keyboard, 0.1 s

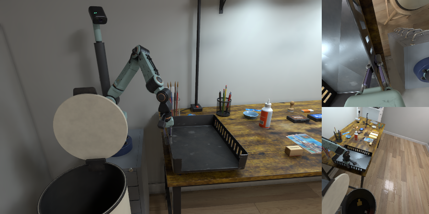R 14 407 656, 6 100 0, -100 6 -6, 3. Camera 458, -2 36 93, 100 4 0

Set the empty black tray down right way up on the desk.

> d1 f3 w1 x3
